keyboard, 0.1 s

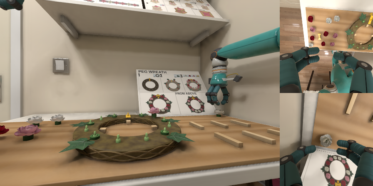R 375 56 499, -1 100 -1, -90 -1 -44, 49, tips 0 -34 130, 12 32 131, -12 32 131. L -343 -199 243, 0 100 0, 99 0 16, 32, tips 0 25 130, 12 -24 131, -12 -24 131. Base. Head -9 0. Camera 980, 0 0 100, 100 0 0

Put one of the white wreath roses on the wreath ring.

R> f4
